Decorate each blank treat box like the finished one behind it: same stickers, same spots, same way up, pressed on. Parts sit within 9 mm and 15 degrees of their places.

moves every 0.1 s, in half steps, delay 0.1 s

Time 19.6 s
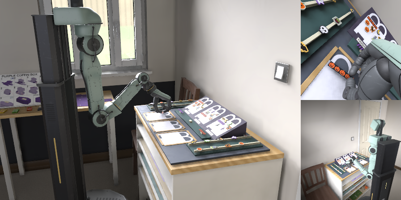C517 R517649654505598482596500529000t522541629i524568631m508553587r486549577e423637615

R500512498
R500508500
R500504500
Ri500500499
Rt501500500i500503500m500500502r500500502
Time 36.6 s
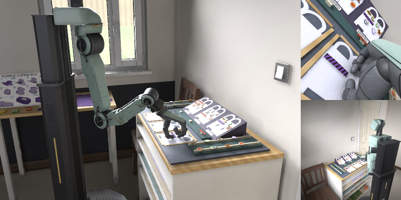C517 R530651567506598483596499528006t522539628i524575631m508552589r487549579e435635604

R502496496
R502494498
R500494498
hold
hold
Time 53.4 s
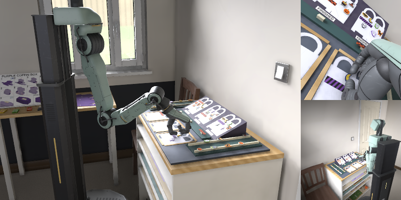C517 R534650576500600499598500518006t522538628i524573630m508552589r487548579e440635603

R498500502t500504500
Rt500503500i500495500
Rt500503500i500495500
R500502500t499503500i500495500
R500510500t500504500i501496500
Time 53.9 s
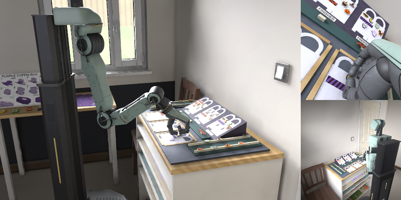C517 R534650577500600499598500518000t522543629i525565631m508552589r487548580e440635603

R500516500t500504500
Rt500504500i500499500
R498508500t500504500
Rt500504500
Rt500500499i500499500
Rt500501499i500498499m500500497r500500497
R500498500m500500496r500500496
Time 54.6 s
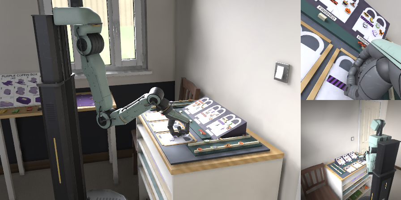C517 R534651577501600499598499518000t522548629i525563630m508552589r487548580e439635603

R502486498t501501500m500500497r500500497
R516476486t501497500i500503500r500500499
R534472472t500490501i498512501m500500502r500500502
R554474458502498498500t500486500i498518500m500500503r500500503
R568480447502496498500t500488501r500500503
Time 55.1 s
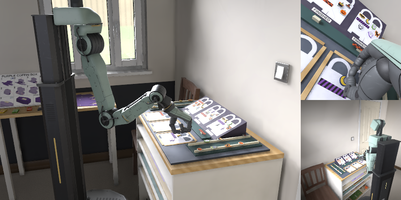C517 R540646572500600500598500519001t522541629i524570630m508552587r487548577e448632597

R574482441500494498500t500493500i499508500m500500502
R574484441500494498500
R574488441500494496500
R570494445500496496500
R552502460
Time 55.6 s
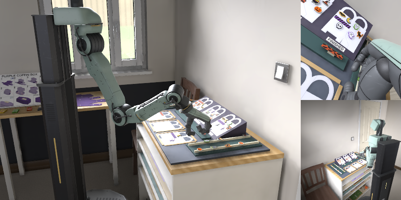C517 R558642558502600501597498524016t522532629i523581630m508552589r487548579e464624586

R532508476500498498500
R514506490
hold
hold
hold
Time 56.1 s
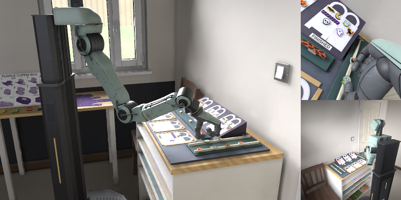C517 R566643552502600501597498525016t522531629i523581630m508552589r487548579e470619581

R498512498498502498500
R496522498
R496520500
R498512500t500502500i500498500
R500506500t500505500i500495500
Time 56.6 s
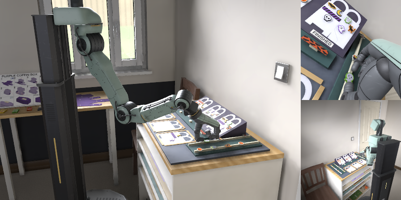C517 R566647551503600501597497525016t522531629i523581630m508552589r487548579e468620583

R502504500
Ri501495500
Ri501495500
Rt500498499i500499499m500500499
Rt500499499i500499499m500500497r500500497
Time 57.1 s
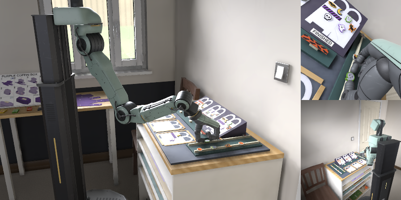C517 R566647551503600500597497525010t522535629i524576631m508552589r487548579e468620583

R498502500t500502499i500497499m500500496r500500496
R498498500m500500496
R498496500m500500497r500501497
R496492502m500501497
R478486514r500501498
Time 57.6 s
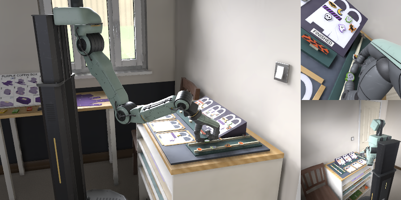C517 R565647551503600500597497525010t522535629i523576631m508552584r487549575e468620583

R456482526
R432488541500500502500
R416496549500502504500
R410504551500502504500
R414510549500500504500
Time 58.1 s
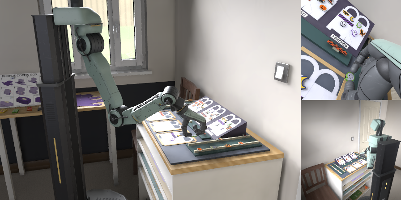C517 R546644562502600499597498523010t522535629i523576631m508553583r487550573e454629592

R436516537
R462520522502500504500
R482514510
hold
hold
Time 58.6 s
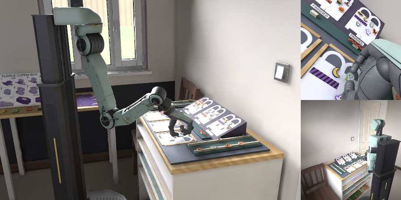C517 R536648568501600500597499523010t522535629i523576631m508553583r487550573e445633597

hold
R502510500
R502520498500498500500
R500518498
R500510500t500501499i500498499
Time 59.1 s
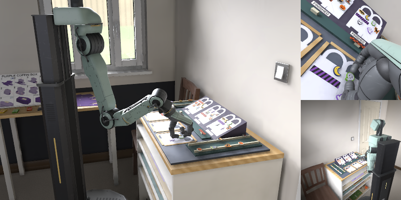C517 R536651568500600500597500524010t522535629i523576631m508553583r487550573e444633597

R500506502t500501500i500499500
Rt500499500i500501500
R500496500
R500490500t500501499i500498499m499499507r500499506
R500490498t500503499i500496499m500499505r500499504
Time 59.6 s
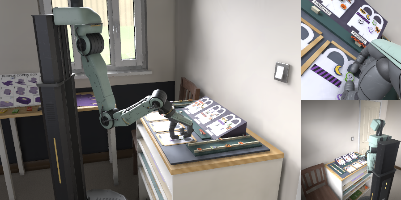C517 R536651568500600500597500524011t522534629i523576631m508553583r487550573e444633598

Rt500501500i500498500m500500506r500499505
Rt500504500i500496500
Ri500495500
Rt500504500i501495500
Rt500503500i501495500
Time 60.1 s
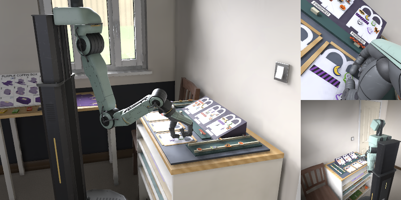C517 R536650568500600500597500524003t522539628i524569631m508552590r487548579e445633597

R498500500t500503500i501495500
R498502500t500503500i500495500
R500510500t500504500i500496500
R500514500t500504500
R500510500t500504500
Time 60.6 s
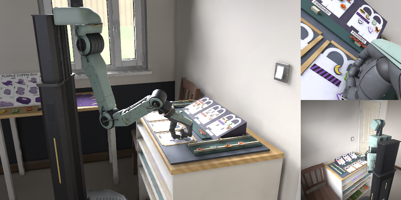C517 R536651568501600500597499524000t522544629i525563630m508552590r487548579e444633598

Rt500504500
Rt500504500
Rt500504500
Rt500501499i500499500m500500499
R500498500i500498500m500500496r500500497
R502486498m500500497
R520470490t501498500i500503500r500500498
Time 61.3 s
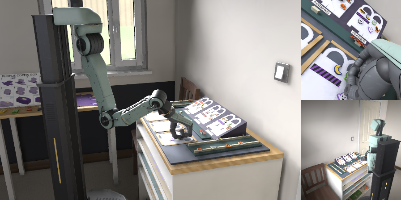C517 R536650568500600500597500524000t522547629i525562631m508553587r487548578e445633597

R540460478t501491501i499512500m500500502r500500501
R566464463t500487502i498517500r500500503
R584476451500500498500t500488502i498514500m500500502
R592484445t500493501
R594490445t500498498
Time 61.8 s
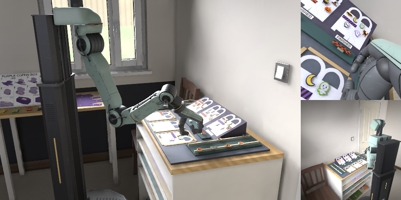C517 R550643560501600500597499525012t522535630i523578630m508553589r487548579e458627589

R596492447500498496500
R594496447t500500499
R588500449
R580502453
R566506461
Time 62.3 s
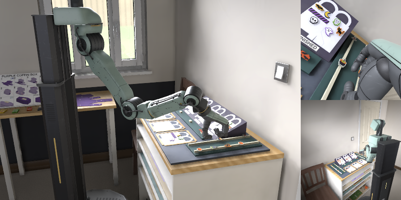C517 R578641544501600501597499526015t522533629i523580630m508553589r487548580e482607574

R550510472
R530510484
R512506494
hold
hold
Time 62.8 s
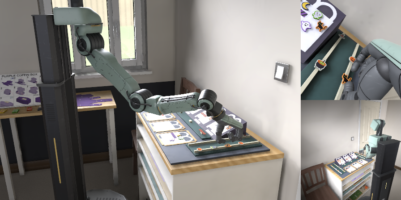C517 R588643538502600501597498526015t522532629i523580630m508553589r487548580e487600571

R498502500500500498500
R498512500500500496500
R498520500
R498518502
R500512502t500502500i500498500
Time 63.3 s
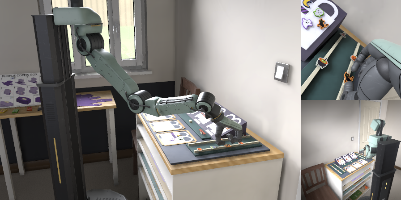C517 R587646539504600501597496525015t522532629i523580630m508553589r487548580e485602572

R500508500t500505500i501495500
R500504500
R500502500i501495500
Rt500497500i500495500
Rt500499499i500498499r500500499
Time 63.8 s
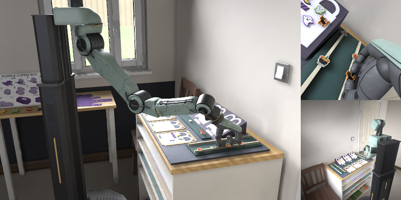C517 R587647539504600501597496525009t522536629i524576631m508553589r487548580e485602572

Rm500500497r500500497
Rm500500496r500500496
R498498500t500502500i500498500
R498496500m500500496r500501497
R496492502
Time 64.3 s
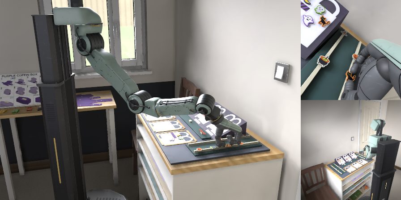C517 R587647539504600501597496525010t522535628i524575630m508553586r487548576e485602572

R474486510t500502499i500497499r500501498
R450482520
R428486527
R416490531500502502500
R408496535
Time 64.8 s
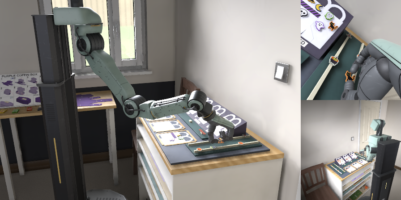C517 R575644543504600500597496525009t522535629i524575631m508553583r487550573e474614577

R404498539
R400500539500500504500
R398502539
R398506539
R402512539502498506500
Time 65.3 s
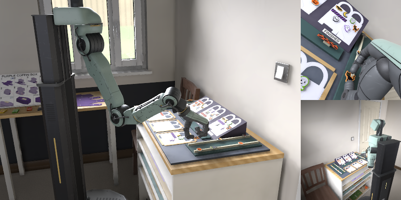C517 R547643554503600499597497524009t522535629i524575631m508553583r487550573e454628588

R422518531
R450524518
R474518510500500502500
R492508502
hold
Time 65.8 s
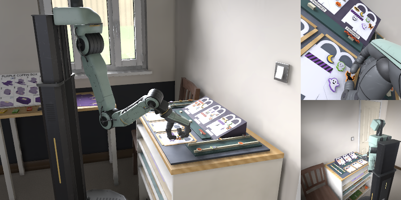C517 R532648560502600500597499524009t522535629i524575631m508553583r487550573e444632595

R500500500
hold
R500506500500506500500
R502514498500512500500
R502516498500510500500
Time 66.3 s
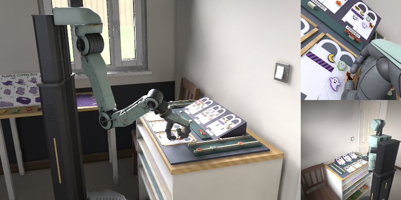C517 R532649560501600500598499521009t522535629i524575631m508553583r487550573e443633596

R500512500
Rt500501500i500499500
R500504500t500499500i500501500
R500498500
R500492500t500501500i500499500m500500507r500499506
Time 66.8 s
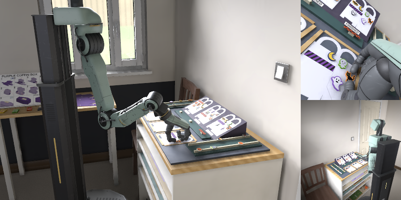C517 R532651560501600500598499518010t522535629i524575631m508553583r487550573e442633596

R500490500t500503499i500497499m500500505r500499505
R498494500t500501500i500499500m500500505r500499505
R496498500t500503500i501497500
R496500500t500504500i501495500
hold
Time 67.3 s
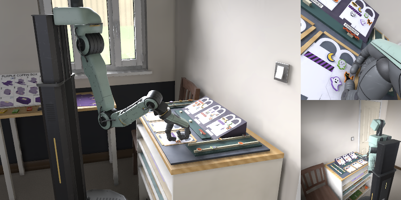C517 R532650559501600499598499518006t522537629i524572631m508552589r487548579e442633596

Rt500503500i500495500
Rt500503500i500495500
Rt500503500i501495500
R500506500t500504500i501496500
R500514500t500504500
